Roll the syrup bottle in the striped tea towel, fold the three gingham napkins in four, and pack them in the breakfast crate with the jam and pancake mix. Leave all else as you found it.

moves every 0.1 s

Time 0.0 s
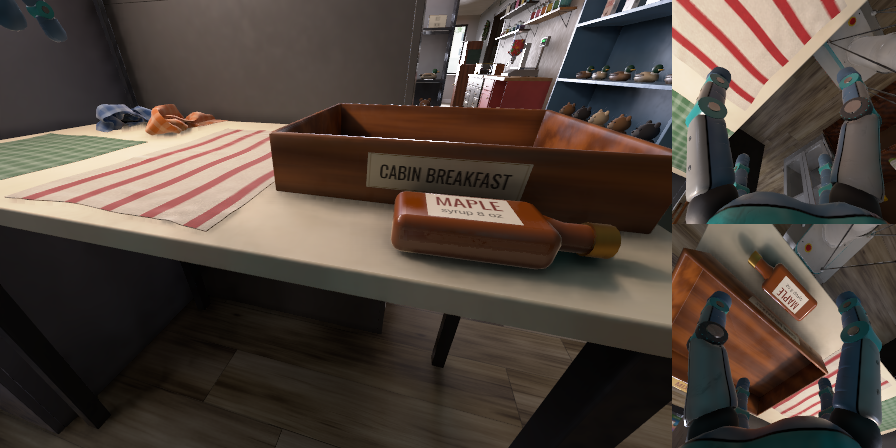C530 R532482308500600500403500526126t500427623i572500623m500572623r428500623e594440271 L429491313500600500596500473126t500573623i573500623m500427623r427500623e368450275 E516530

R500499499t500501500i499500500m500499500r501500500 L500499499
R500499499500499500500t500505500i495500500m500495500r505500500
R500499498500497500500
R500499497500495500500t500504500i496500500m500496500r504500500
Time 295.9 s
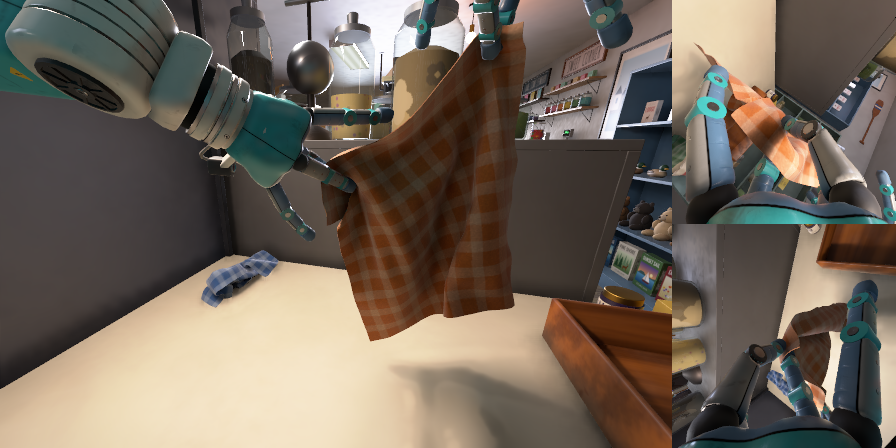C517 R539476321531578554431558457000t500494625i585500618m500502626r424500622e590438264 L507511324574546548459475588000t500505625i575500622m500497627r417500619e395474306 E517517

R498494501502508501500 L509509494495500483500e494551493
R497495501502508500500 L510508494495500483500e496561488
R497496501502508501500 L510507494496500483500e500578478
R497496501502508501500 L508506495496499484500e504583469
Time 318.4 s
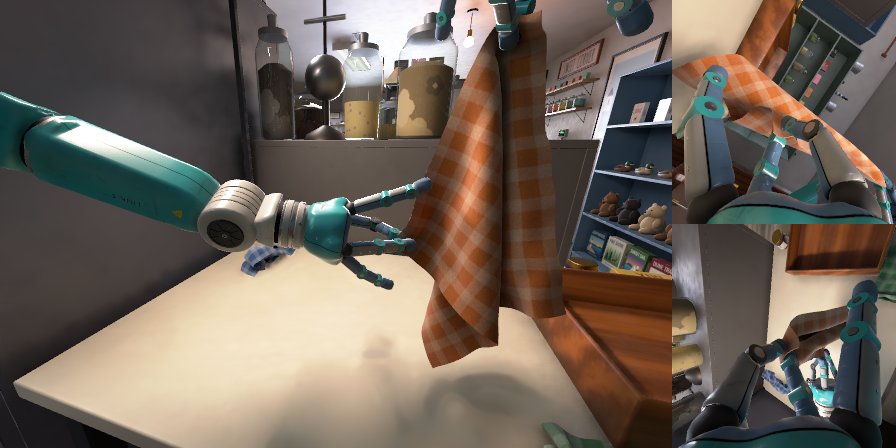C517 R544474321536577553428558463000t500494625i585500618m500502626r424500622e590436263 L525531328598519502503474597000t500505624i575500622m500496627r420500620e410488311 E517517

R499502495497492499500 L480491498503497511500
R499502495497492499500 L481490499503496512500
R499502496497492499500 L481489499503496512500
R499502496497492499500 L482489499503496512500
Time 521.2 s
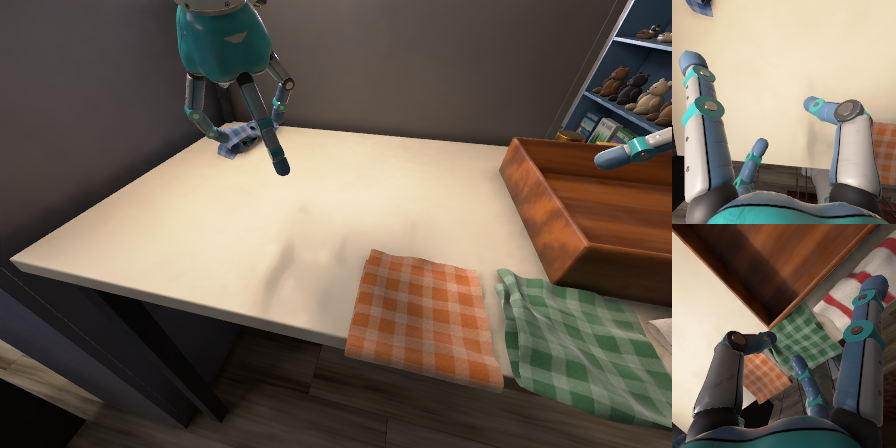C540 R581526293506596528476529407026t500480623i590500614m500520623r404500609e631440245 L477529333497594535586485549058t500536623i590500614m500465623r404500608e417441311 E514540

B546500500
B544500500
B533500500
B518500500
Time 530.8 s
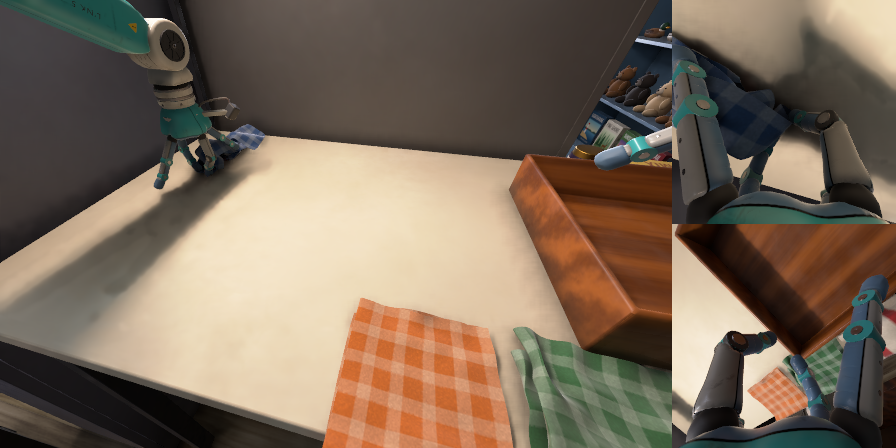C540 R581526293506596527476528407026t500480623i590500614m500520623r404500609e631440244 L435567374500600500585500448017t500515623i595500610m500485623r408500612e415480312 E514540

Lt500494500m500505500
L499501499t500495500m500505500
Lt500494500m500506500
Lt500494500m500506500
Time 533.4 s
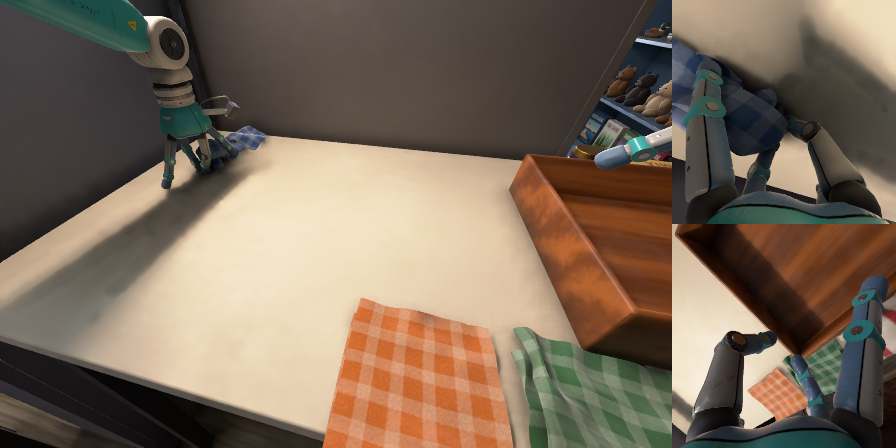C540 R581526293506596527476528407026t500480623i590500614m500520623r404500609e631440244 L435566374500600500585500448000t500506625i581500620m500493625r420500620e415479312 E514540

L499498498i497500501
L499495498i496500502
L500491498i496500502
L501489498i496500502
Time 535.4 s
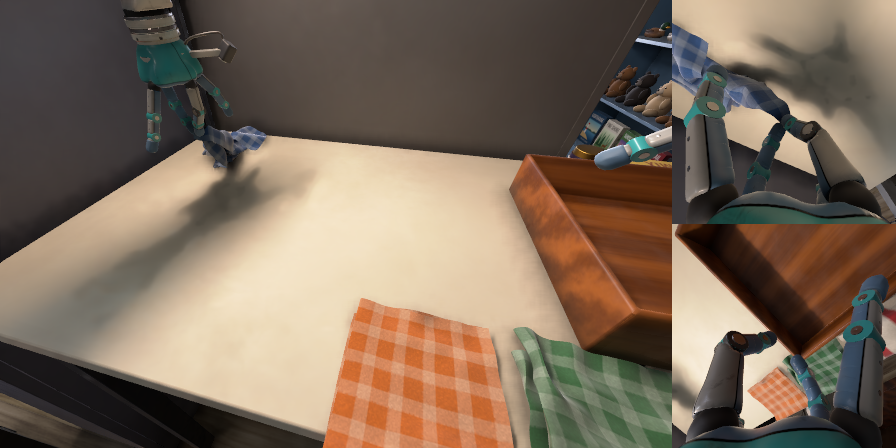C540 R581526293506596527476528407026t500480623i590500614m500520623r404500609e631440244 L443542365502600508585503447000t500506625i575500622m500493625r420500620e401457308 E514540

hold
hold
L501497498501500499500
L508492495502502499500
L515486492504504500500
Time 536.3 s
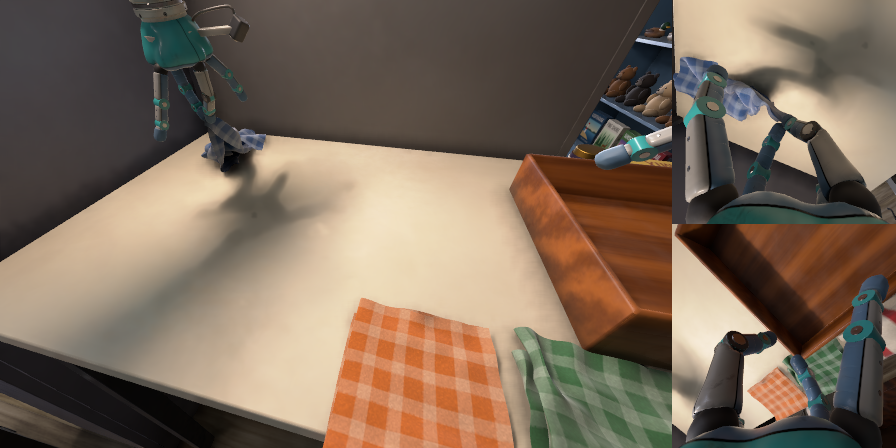C540 R581526293506596527476528407026t500480623i590500614m500520623r404500609e631440244 L452535360504599515580506440000t500506625i575500622m500493625r420500620e401451306 E514540

L518482489504506499500
L518482489504506499500
L517481489504505499500
L517481488504505500500
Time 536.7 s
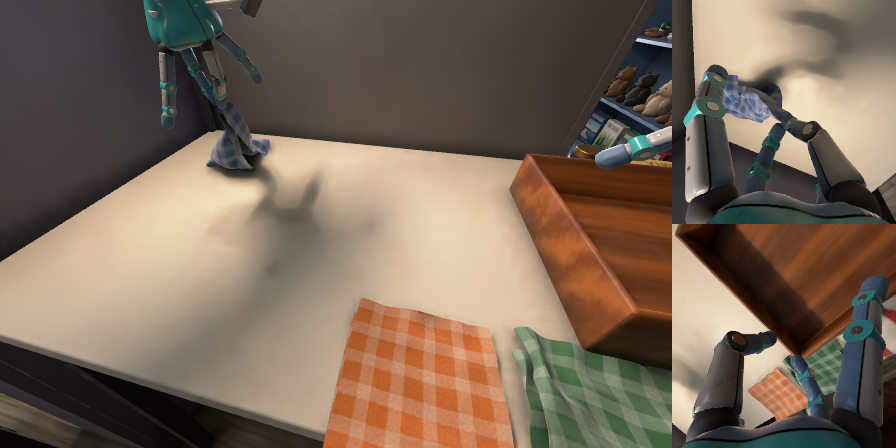C540 R581526293506596527476528407026t500480623i590500614m500520623r404500609e631439244 L460527356507598521575508434000t500506625i575500622m500493625r420500620e401446305 E514540

L517481487505505500500
L517481487506505499500
L517480487506505499500
L517480486506505499500
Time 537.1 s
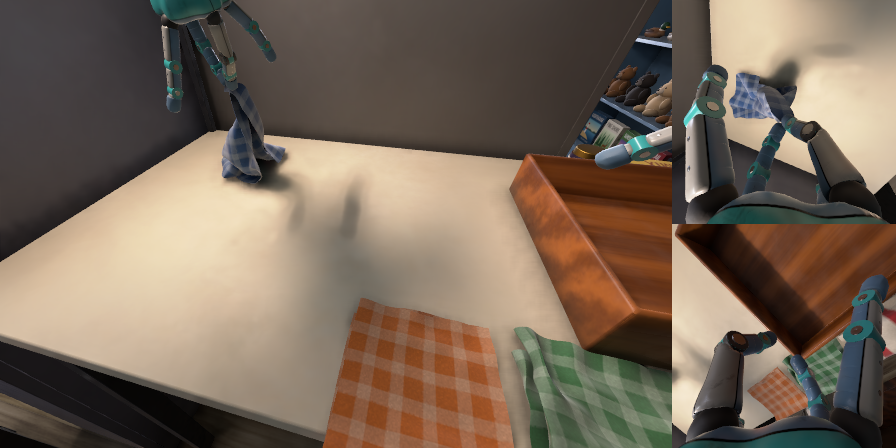C540 R581526293506596527476528407026t500480623i590500614m500520623r404500609e631439244 L468519351510595528570513429000t500506625i575500622m500493625r419500620e402442304 E514540

L518480485506505499500
L516481486506504499500
L510488491503503499500
hold
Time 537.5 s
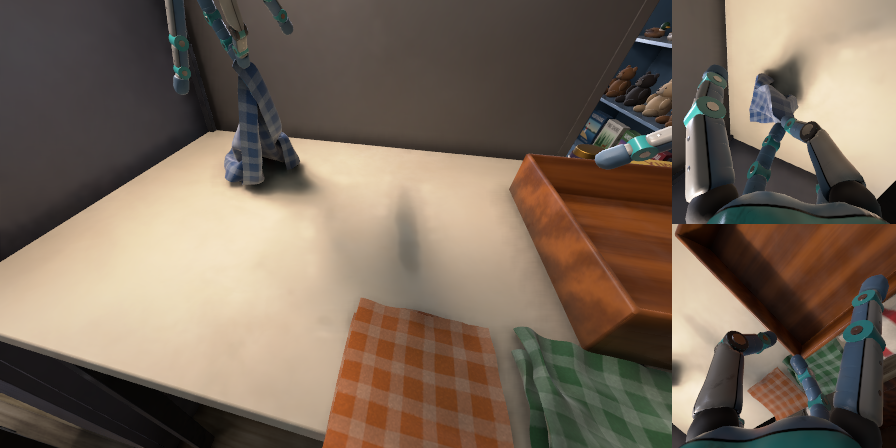C540 R581526293506596527476528407026t500480623i590500614m500520623r404500609e631440244 L474513346513593535565518427000t500505625i575500622m500494625r419500620e402438303 E514540

hold
L499499499500500500500
L500498499
hold
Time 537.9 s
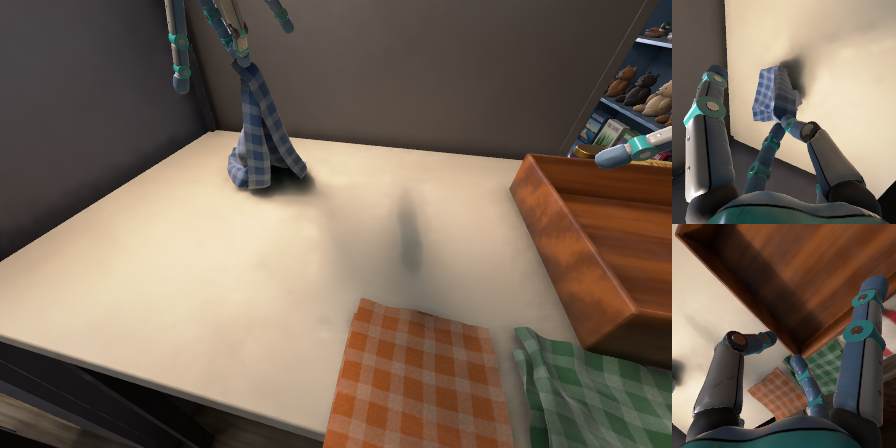C540 R581526293506596527476528407026t500480623i590500614m500520623r404500609e631439244 L474513346513593534565518426000t500505625i575500622m500494625r419500620e402438303 E514540

hold
L506491493503502500500e504493499
L513482487505504499500e505487497
L516478485506505499500
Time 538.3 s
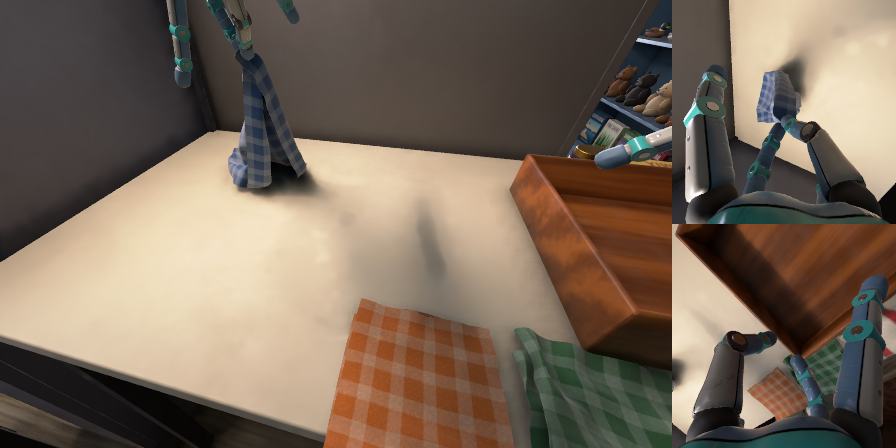C540 R581526293506596527476528407026t500480623i590500614m500520623r404500609e631440244 L477509344515592537563520425000t500505625i575500622m500494625r419500620e403435302 E514540

L515479485506504499500
L514478486507504499500
L514477487506505499500
L513477487506505499500
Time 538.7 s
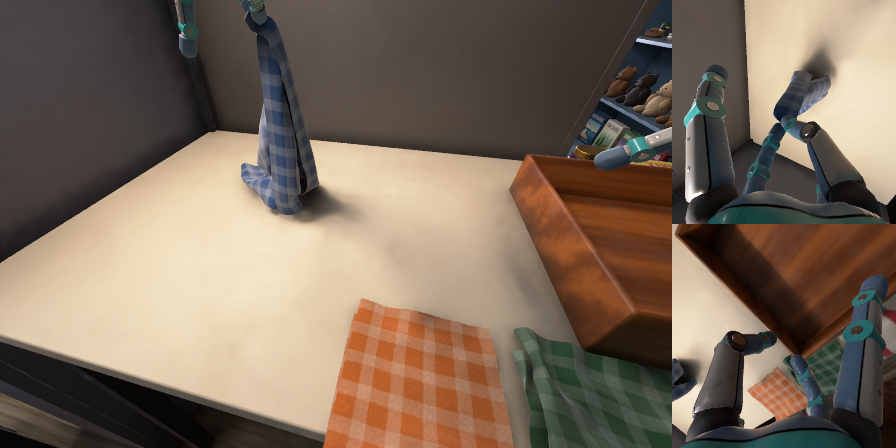C540 R581526293506596527476528407026t500480623i590500614m500520623r404500609e631440244 L483500339519587545559527423000t500505625i575500622m500493625r419500620e405431301 E514540

L511480487506505499500
L510478489506505499500
L510478490506504499500m500526483
L510480489506504500500
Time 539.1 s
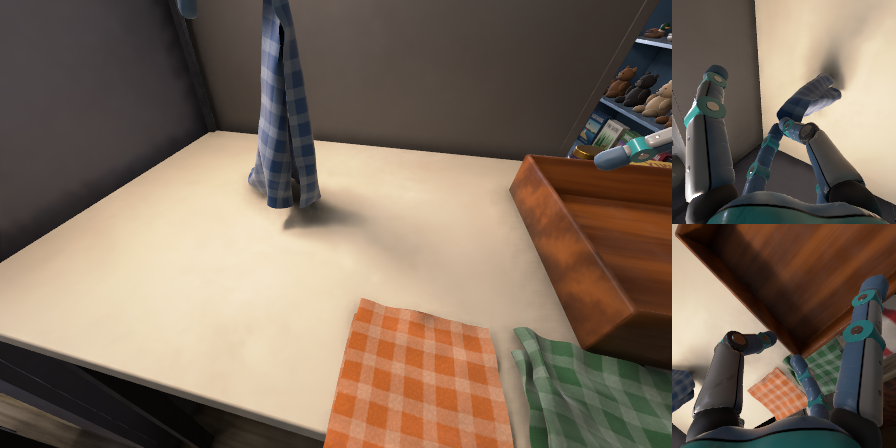C540 R581526293506596527476528407026t500480623i590500614m500520623r404500609e631440244 L488491334523583550554532422000t500502624i575500622m500492626r419500620e405427299 E514540

L509476490506504500500t500485490
L508476490506505499500
L507476491506504499500e501488493
L507476491506504500500e502487492
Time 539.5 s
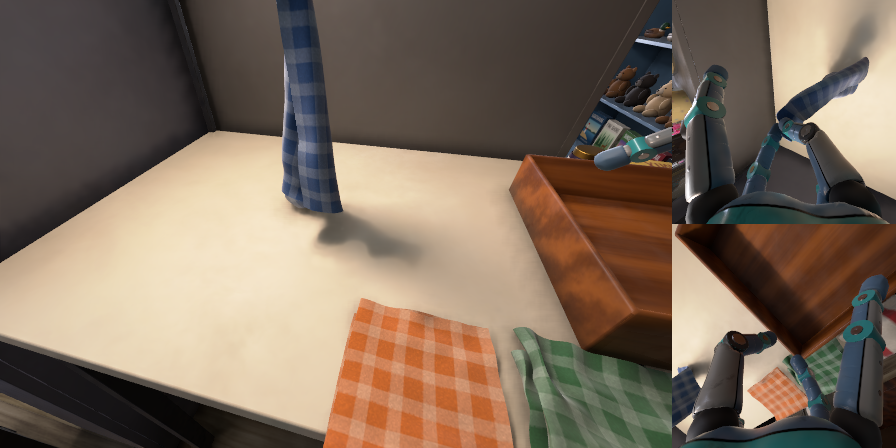C540 R581526293506596527476528407026t500480623i590500614m500520623r404500609e631440244 L492481330527578556549539422000t500502624i575500622m500492626r419500620e406422297 E514540

L507476491506504500500e501489492
L506476491506504500500e499491493
L505475492506504499500e499491493
L505475492506504499500
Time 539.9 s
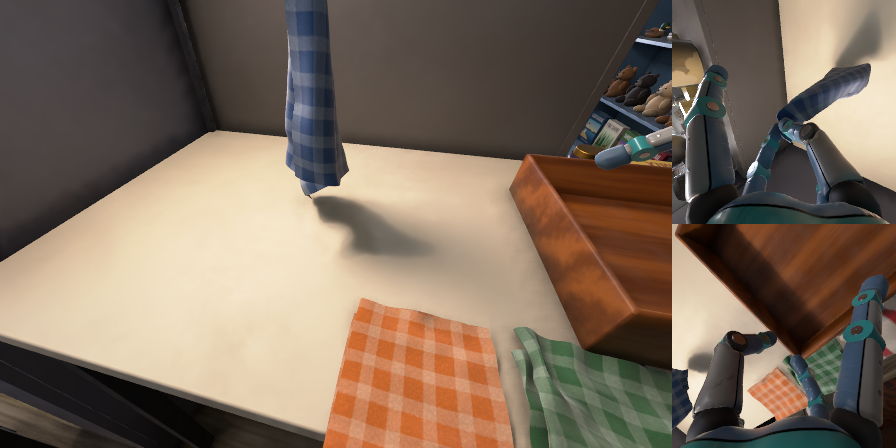C540 R581526293506596527476528407026t500480623i590500614m500520623r404500609e631440244 L495471327531573561544546423000t500501623i575500622m500492626r419500620e406418293 E514540

L504475493506505500500
L503474493506505500500
L502476494505504499500
L501485495503502499500
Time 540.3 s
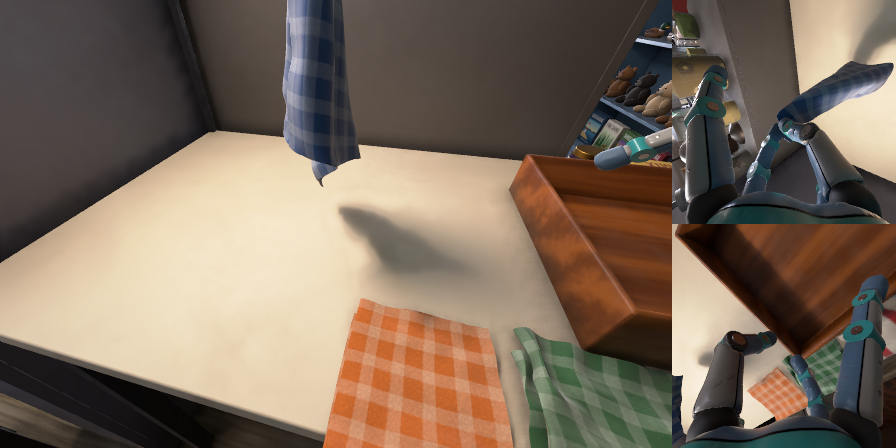C540 R581526293506596527476528407026t500480623i590500614m500520623r404500609e631440244 L496461325536568564540552424000t500501623i575500622m500492626r419500620e405415290 E514540

L500494498
hold
hold
hold
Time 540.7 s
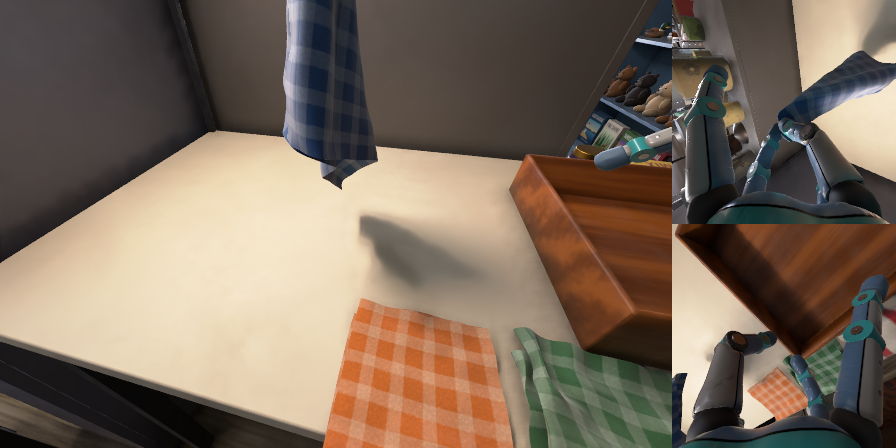C540 R581526293506596527476528407026t500480623i590500614m500520623r404500609e631440244 L496460324536567565539552424000t500501623i575500622m500492626r419500620e404415290 E514540

B492500500
B477500500
L499497494501500500500 B463500500
B455500500
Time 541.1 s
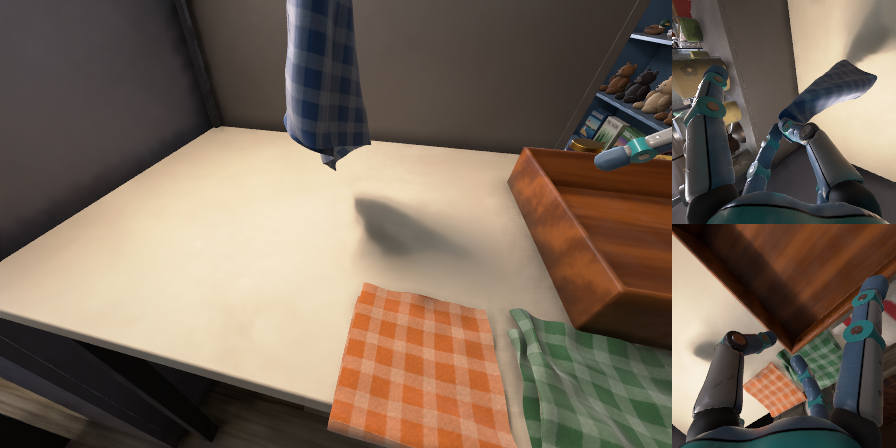C541 R581526293506596527476528407026t500480623i590500614m500520623r404500609e631439243 L496460324536567565539552424000t500501623i575500622m500492626r419500620e404414289 E514540

B454500500
B461500500
B475500500
hold
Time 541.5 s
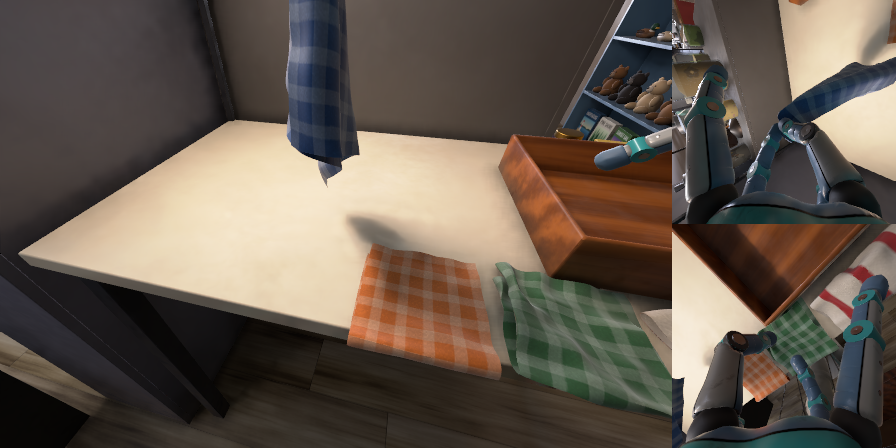C540 R581526293506596528476528407026t500480623i590500614m500520623r404500609e631440245 L496460324536566565539553425000t500501623i575500622m500492626r419500620e405415291 E514540

hold
hold
hold
hold
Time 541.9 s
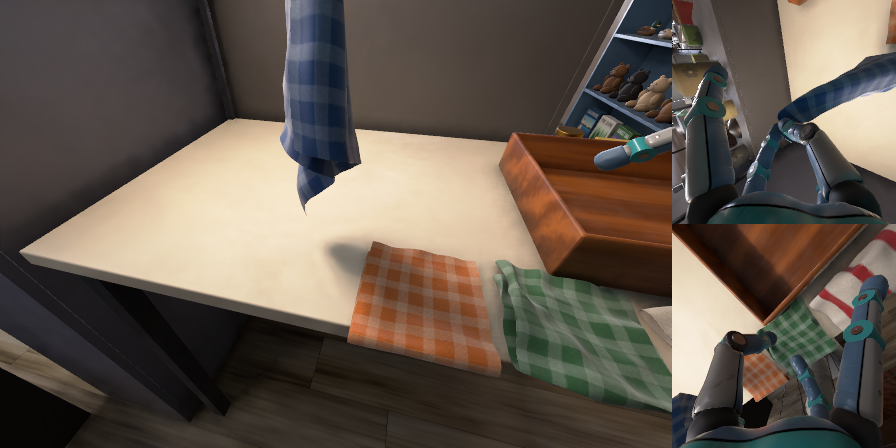C540 R581526293506596527476528407026t500480623i590500614m500520623r404500609e631440244 L496460324536567565539552424000t500501623i575500622m500492626r419500620e404415290 E514540

hold
L500499501
hold
hold
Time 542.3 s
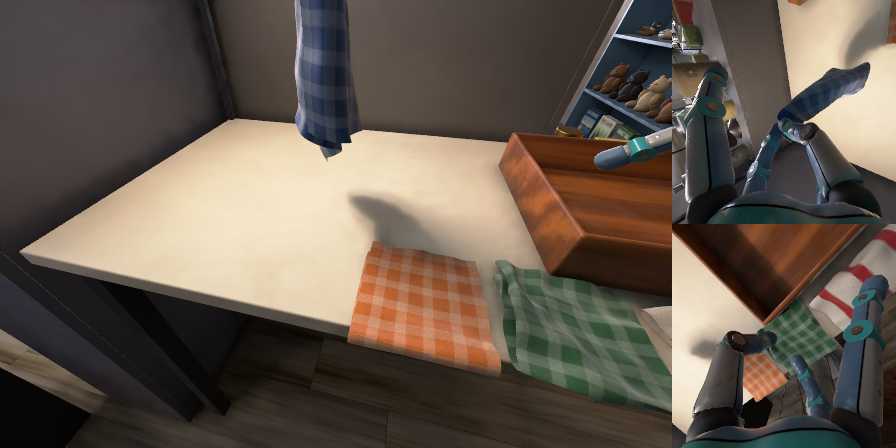C540 R581526293506596527476528407026t500480623i590500614m500520623r404500609e631440244 L496460324536567565539552424000t500501623i575500622m500492626r418500620e404415290 E514540

hold
E500494
E500473
E500443
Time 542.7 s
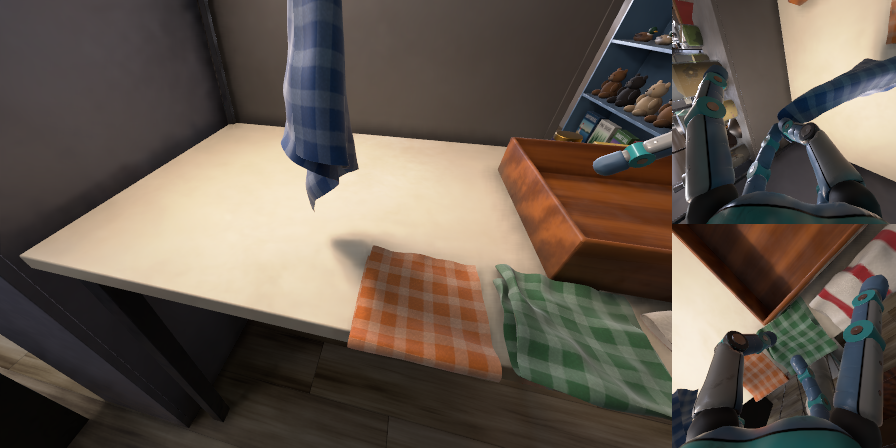C539 R581527293506596527476528407026t500480623i590500614m500520623r404500609e631440244 L496461324536567565539552424000t500501623i575500622m500492626r418500620e404415289 E514538

E500417
E500410
E500425
hold
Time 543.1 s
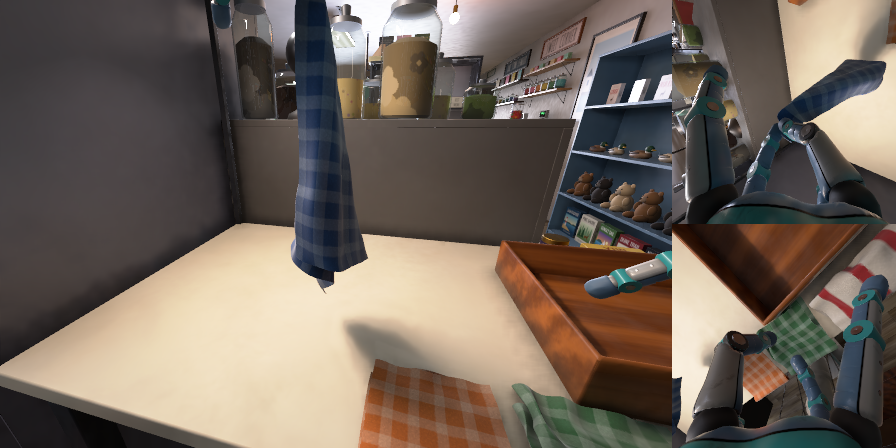C519 R581535291506596527476528407026t500480623i590500614m500520623r404500609e631448242 L496468322536567565540552425000t500501623i575500622m500492626r418500620e404423287 E514519

hold
hold
hold
hold
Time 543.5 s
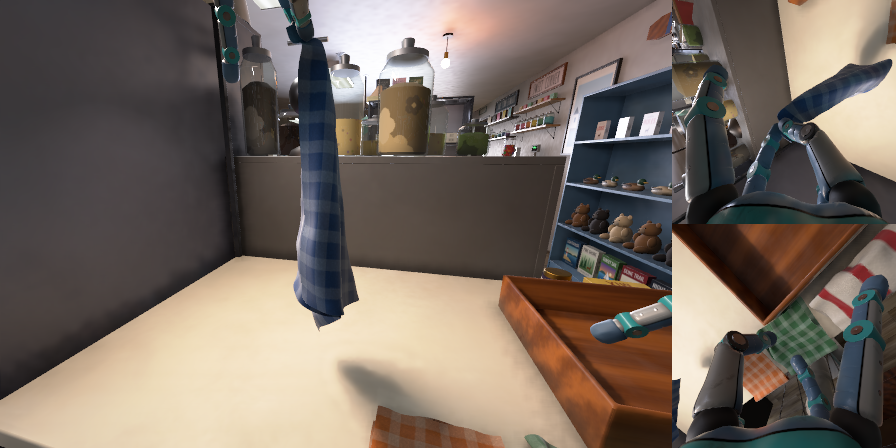C515 R581536291506596527476528407026t500480623i590500614m500520623r404500609e631450242 L496470322536567565540552425000t500501623i575500622m500492626r418500619e404425287 E514514

hold
hold
hold
hold
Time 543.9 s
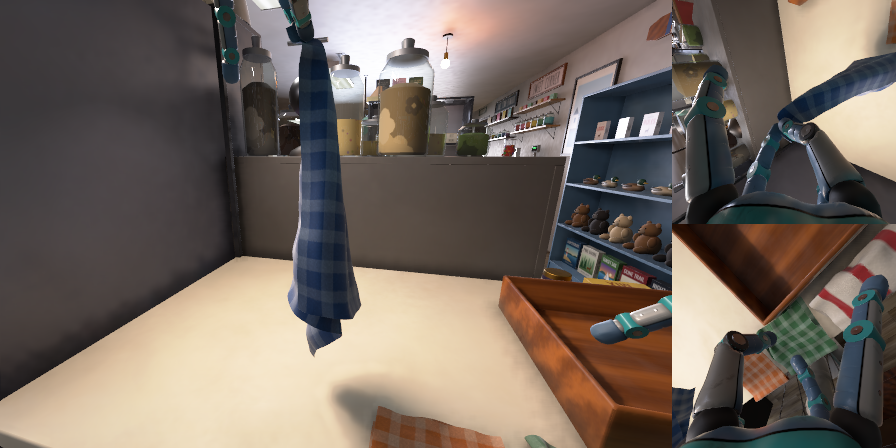C515 R581536291506596527476528407026t500480623i590500614m500520623r404500609e631450242 L496470322536567565540552425000t500501623i575500622m500492626r418500619e404425287 E514514

hold
hold
hold
hold
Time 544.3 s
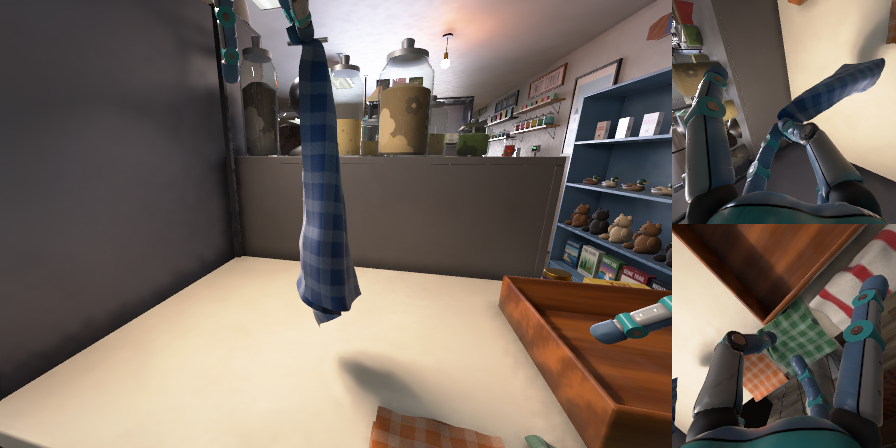C515 R581536291506596527476528407026t500480623i590500614m500520623r404500609e631450242 L496470322536567565540552425000t500501623i575500622m500492626r418500619e404425287 E514514

hold
hold
hold
hold
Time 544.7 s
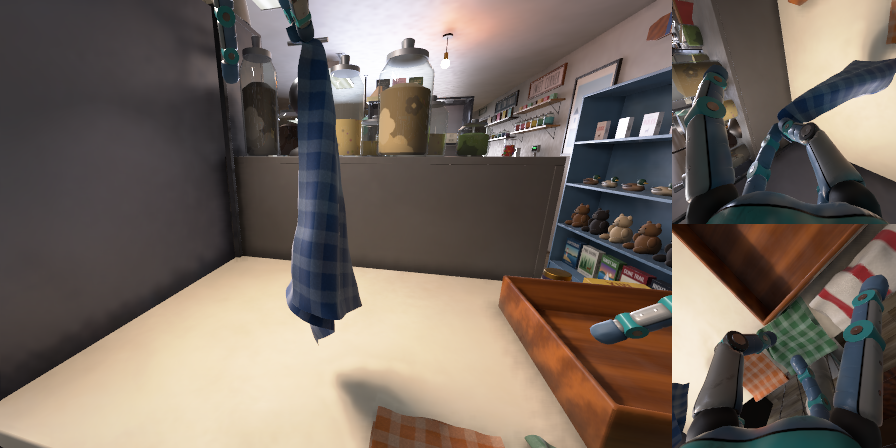C515 R581536291506596527476528407026t500480623i590500614m500520623r404500609e631450242 L496470322536567565540552425000t500501623i575500622m500492626r417500619e404425287 E514514

hold
hold
hold
hold
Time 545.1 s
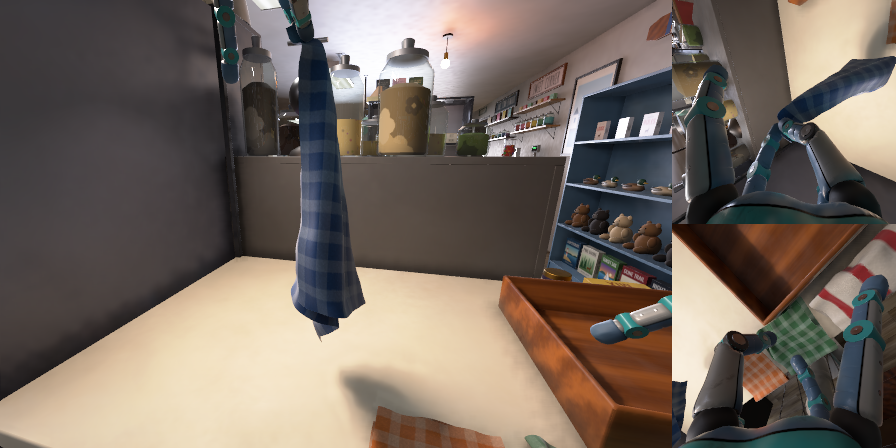C515 R581536291506596527476528407026t500480623i590500614m500520623r404500609e631450242 L496470322536567565540552425000t500501623i575500622m500492626r417500619e404425287 E514514

hold
hold
hold
hold
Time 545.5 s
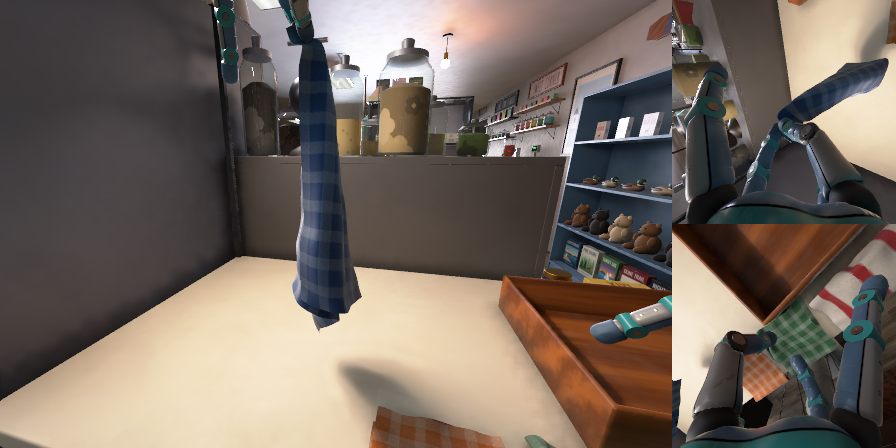C515 R581536291506596527476528407026t500480623i590500614m500520623r404500609e631450242 L496470322536567565540552425000t500501623i575500622m500492626r417500619e404425287 E514514

hold
hold
hold
hold
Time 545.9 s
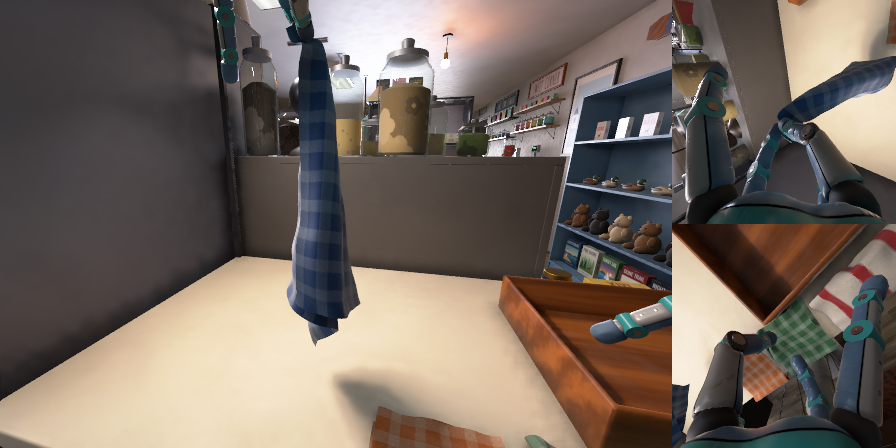C515 R581536291506596527476528407026t500480623i590500614m500520623r404500609e631450242 L496470322536567565540552425000t500501623i575500622m500492626r417500619e404425287 E514514

hold
hold
hold
hold
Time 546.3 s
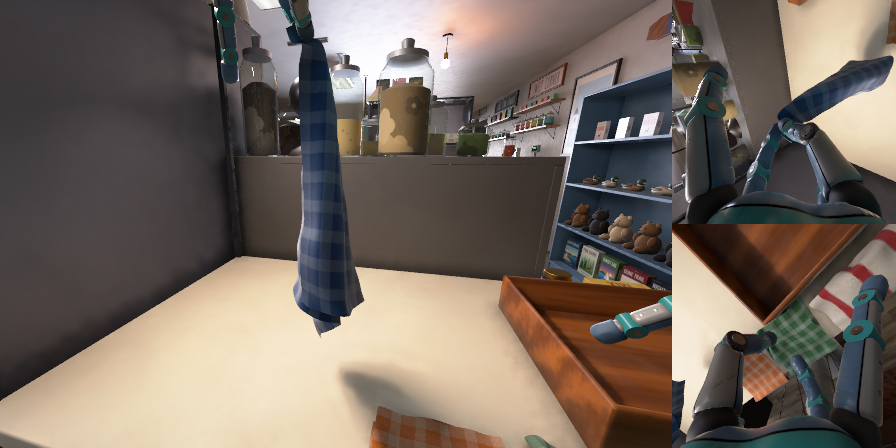C515 R581536291506596527476528407026t500480623i590500614m500520623r404500609e631450242 L496470322536567565540552425000t500501623i575500622m500492626r417500619e404425287 E514514

hold
hold
hold
hold
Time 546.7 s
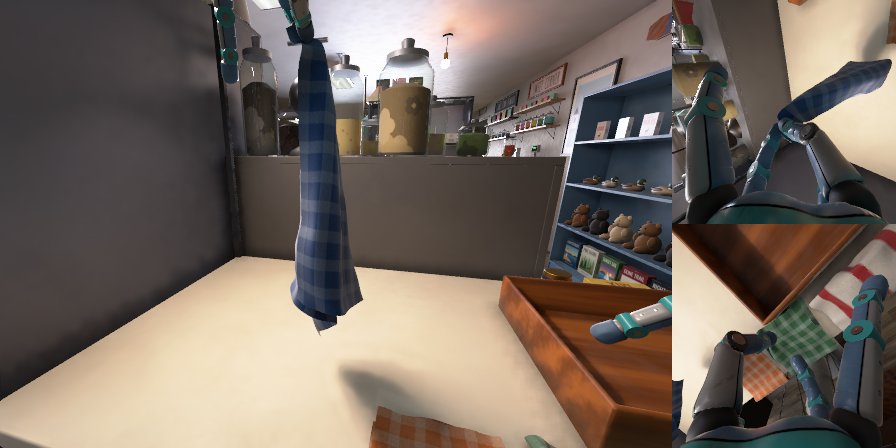C515 R581536291506596527476528407026t500480623i590500614m500520623r404500609e631450242 L496470322536567565540552425000t500501623i575500622m500492626r417500619e404425287 E514514

hold
hold
hold
hold
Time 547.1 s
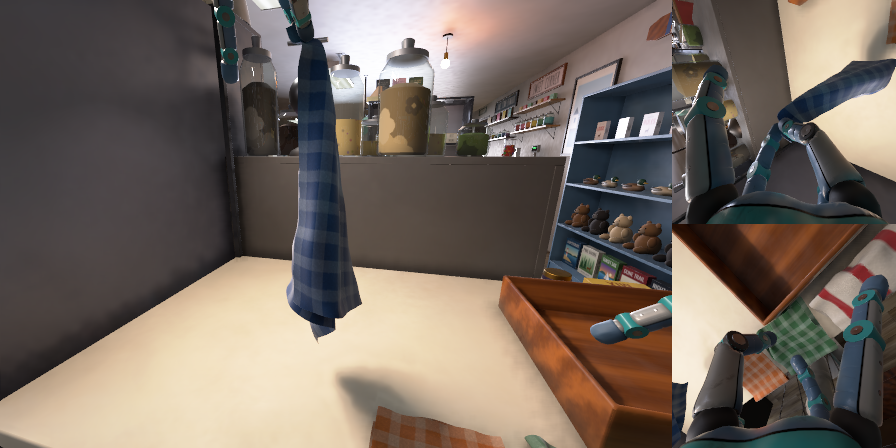C515 R581536291506596527476528407026t500480623i590500614m500520623r404500609e631450242 L496470322536567565540552425000t500501623i575500622m500492626r417500619e404425287 E514514

hold
hold
hold
hold
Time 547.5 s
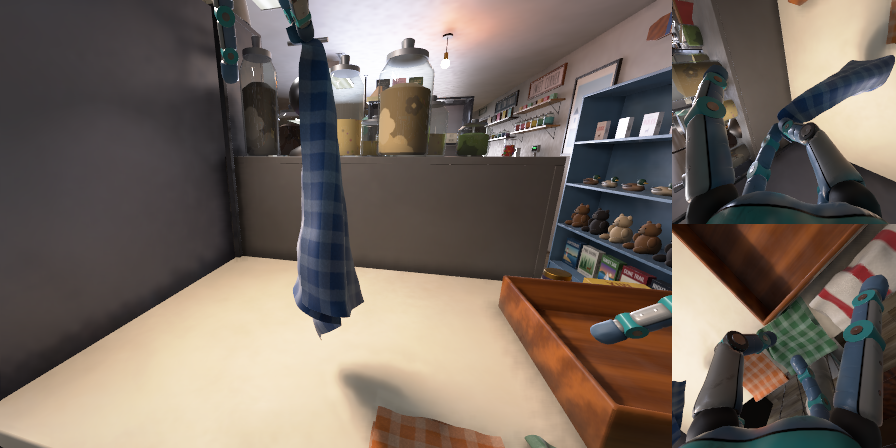C515 R581536291506596527476528407026t500480623i590500614m500520623r404500609e631450242 L496470322536567565540552425000t500501623i575500622m500492626r417500619e404425287 E514514

hold
hold
hold
hold
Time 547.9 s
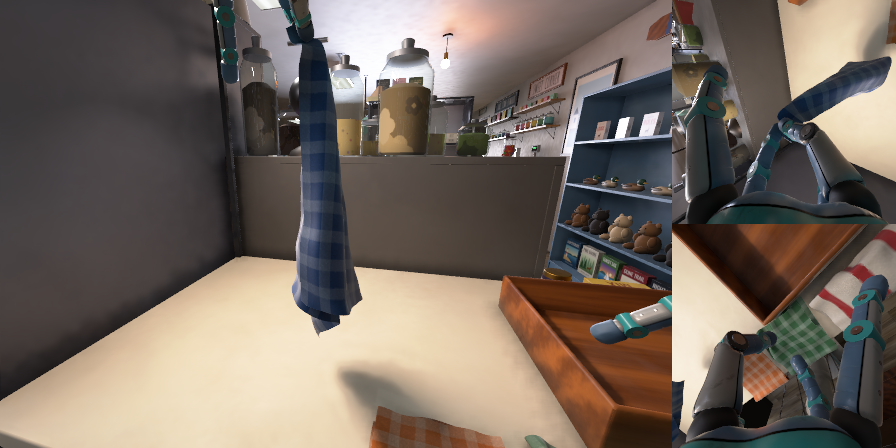C515 R581536291506596527476528407026t500480623i590500614m500520623r404500609e631450242 L496470322536567565540552425000t500501623i575500622m500492626r417500619e404425287 E514514

hold
hold
hold
hold
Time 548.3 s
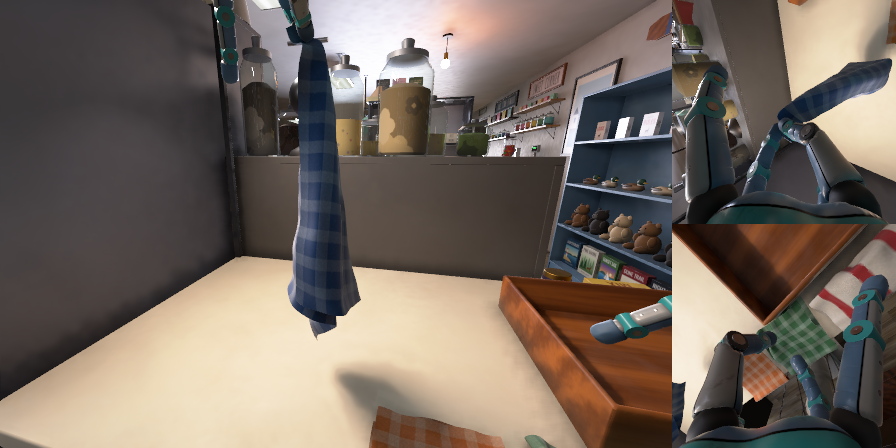C515 R581536291506596527476528407026t500480623i590500614m500520623r404500609e631450242 L496470322536567565540552425000t500501623i575500622m500492626r417500619e404425287 E514514

hold
hold
hold
hold
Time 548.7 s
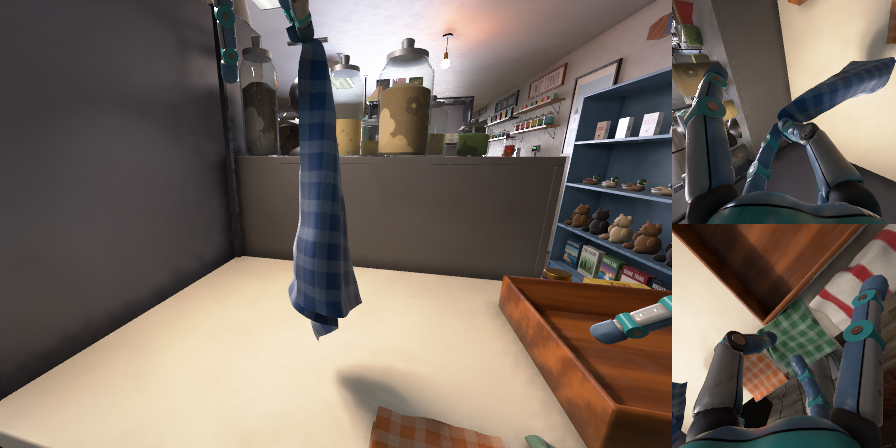C515 R581536291506596527476528407026t500480623i590500614m500520623r404500609e631450242 L496470322536567565540552425000t500501623i575500622m500492626r417500619e404425287 E514514

hold
hold
hold
hold
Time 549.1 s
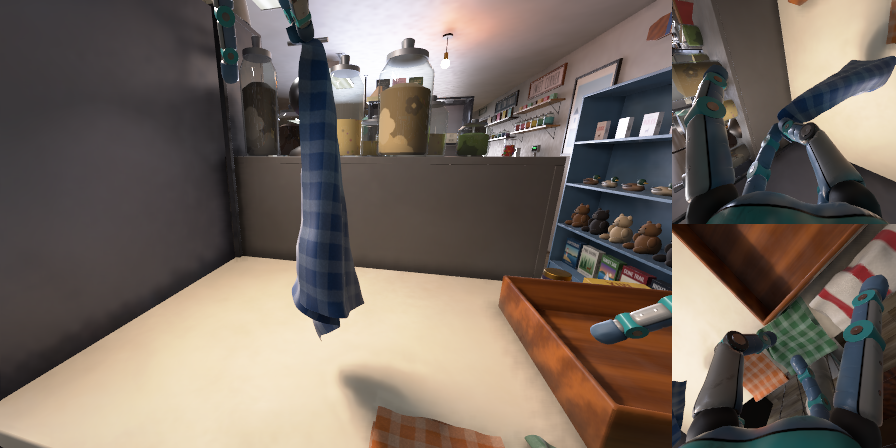C515 R581536291506596527476528407026t500480623i590500614m500520623r404500609e631450242 L496470322536567565540552425000t500501623i575500622m500492626r417500619e404425287 E514514

hold
hold
hold
hold
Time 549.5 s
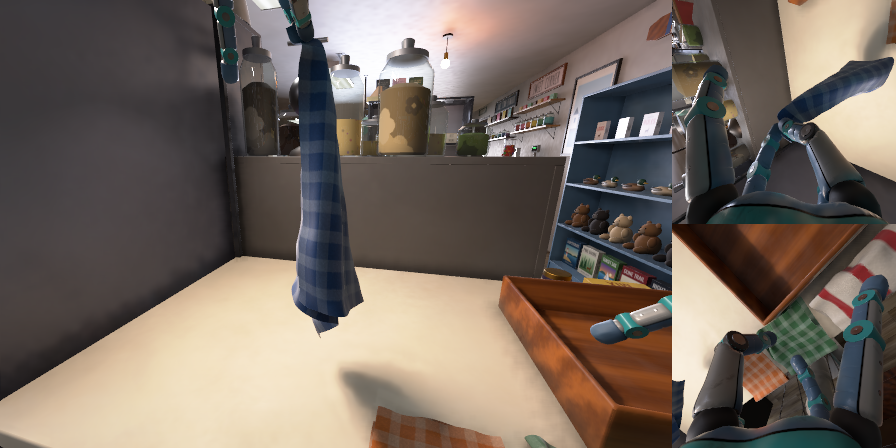C515 R581536291506596527476528407026t500480623i590500614m500520623r404500609e631450242 L496470322536567565540552425000t500501623i575500622m500492626r417500619e404425287 E514514

hold
hold
hold
L500499499500499500500
L500499499497495497500
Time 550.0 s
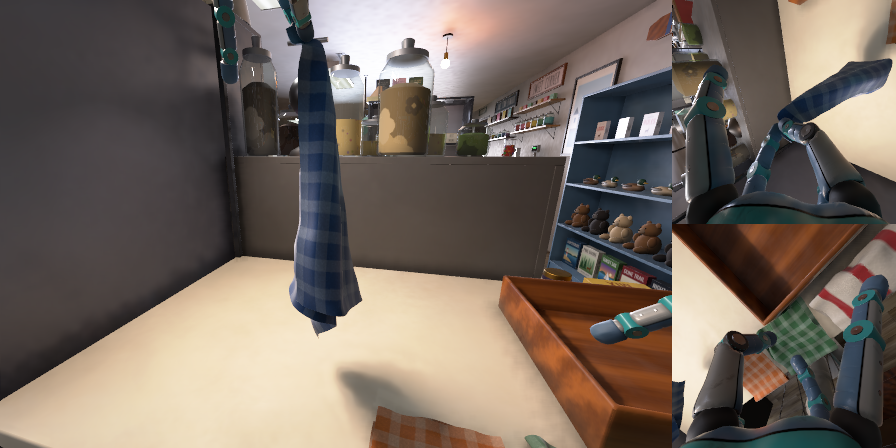C515 R581536291506596527476528407026t500480623i590500614m500520623r404500609e631450242 L496470322535567565541552425000t500501623i575500622m500492626r417500619e405425287 E514514

L500498499494491495500
L501498499493489494500
L501498499493489494500
L501498499493489494500
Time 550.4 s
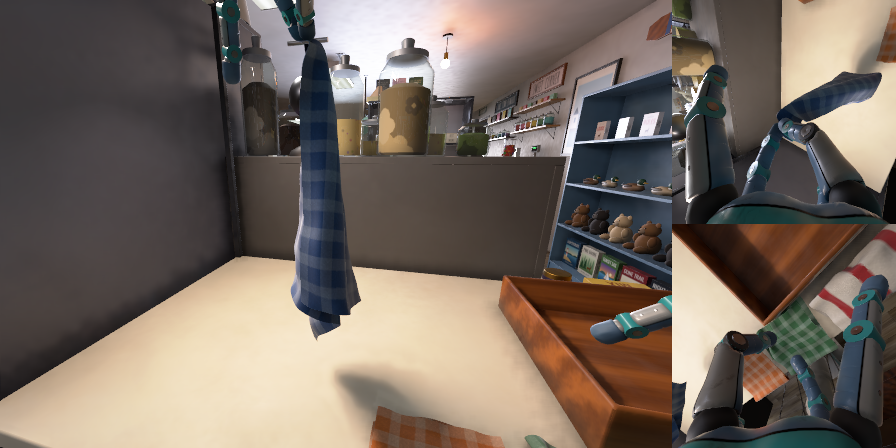C515 R581536291506596527476528407026t500480623i590500614m500520623r404500609e631450242 L496470322531571563557540428000t500501623i575500622m500492626r417500619e407424288 E514514

L500499499493489494500
L500499499493488494500
L500498500493488494500
L500498500493489494500
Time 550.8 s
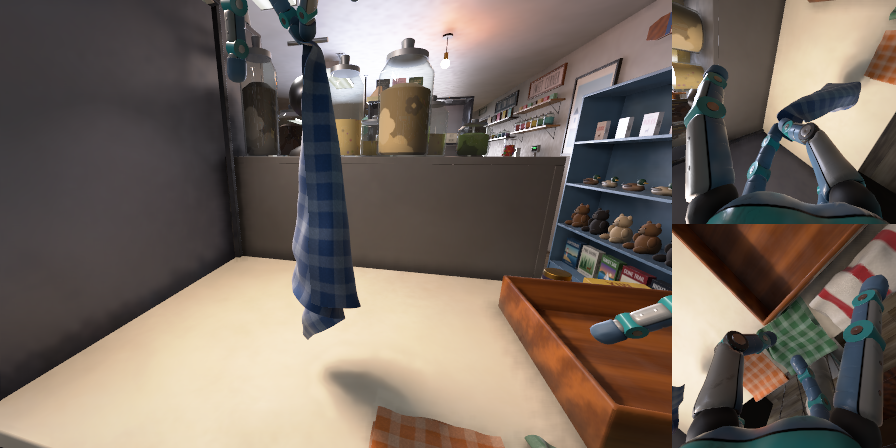C515 R581536291506596527476528407026t500480623i590500614m500520623r404500609e631450242 L496470322527575561572527436000t500501623i575500622m500492626r417500619e409424288 E514514

L500498499493489494500
L501499499493489494500
L501499500494489494500
L500499500493488494500
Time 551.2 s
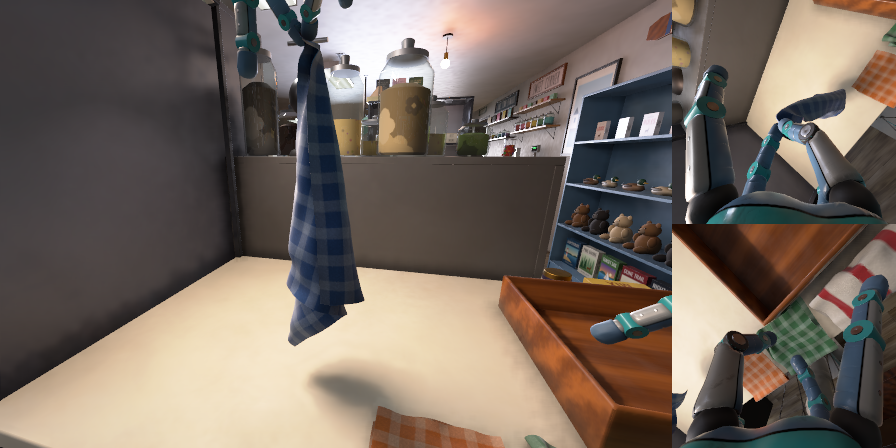C515 R581536291506596527476528407026t500480623i590500614m500520623r404500609e631450242 L497470322524578558583514447000t500501623i575500622m500492626r417500619e411424289 E514514

L500498499493488493500e503497499
L500498499493489493500
L500498499493489494500
L500499500493489494500
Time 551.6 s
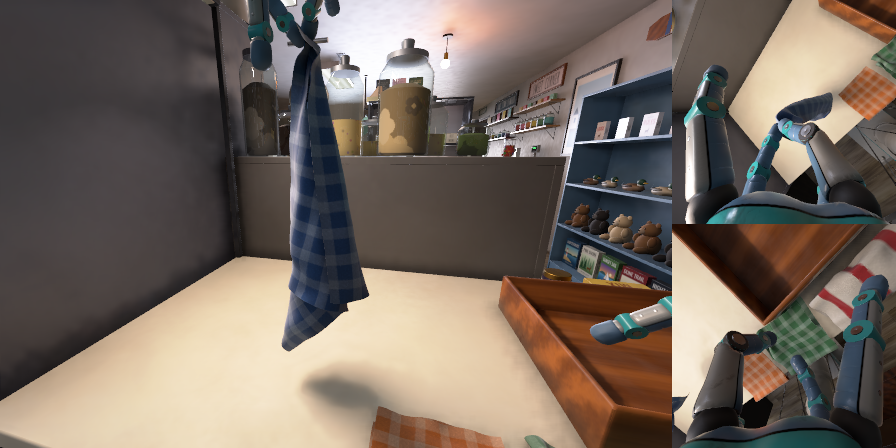C514 R581537291506596527476528407026t500480623i590500614m500520623r404500609e631450242 L497470322522582553592500461000t500501623i575500622m500492626r417500619e412423289 E514514

L500499500493489494500
L500498499493489494500
L500498499493489494500
L500499499493488494500
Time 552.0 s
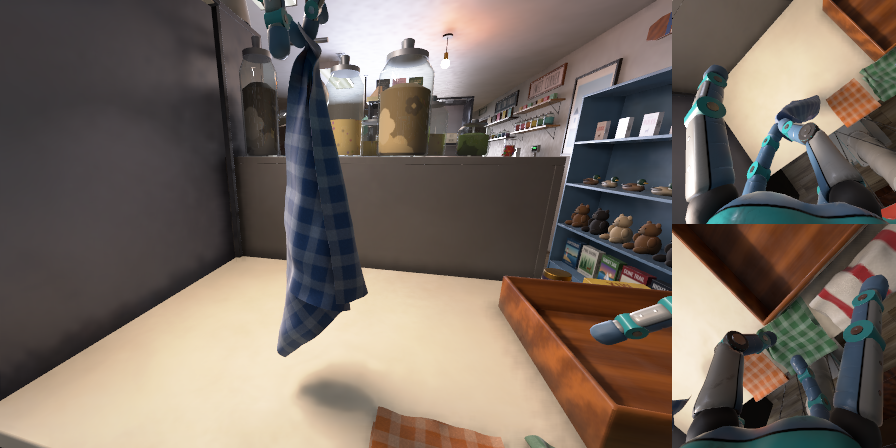C514 R581537291506596527476528407026t500480623i590500614m500520623r404500609e631450242 L497470322521585548597488478000t500501623i575500622m500492626r417500619e412424290 E514514

L500499500493488494500
L500499500493489494500
L500498500493489494500
L500498499493489494500
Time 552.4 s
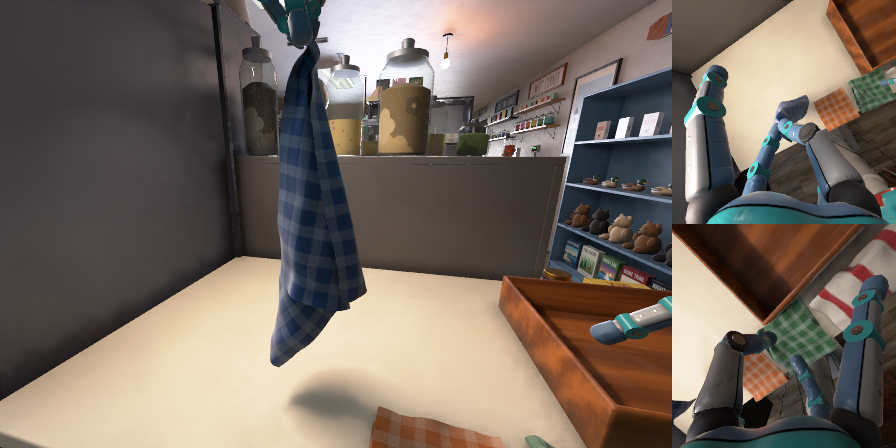C515 R581537291506596527476528407026t500480623i590500614m500520623r404500609e631450242 L497471322521588542598478496000t500501623i575500622m500492626r417500619e413424290 E514514

L500498499494488494500
L499499499495488494500
L499499500496488494500
L500499500496487494500e501496497
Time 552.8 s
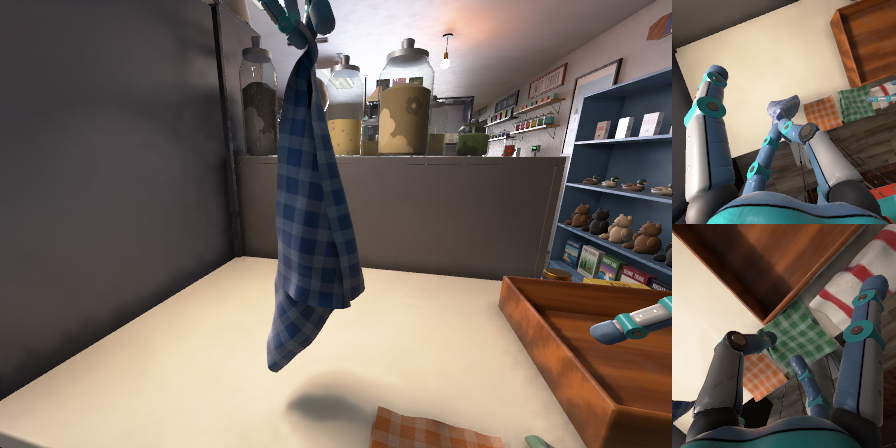C515 R581537291506596527476528407026t500480623i590500614m500520623r404500609e631450242 L497471323522589540594470516000t500500623i575500622m500492626r417500619e413424290 E514514

L500499499497487495500
L500498498497487495500
L500498499497487495500
L500498500497487494500
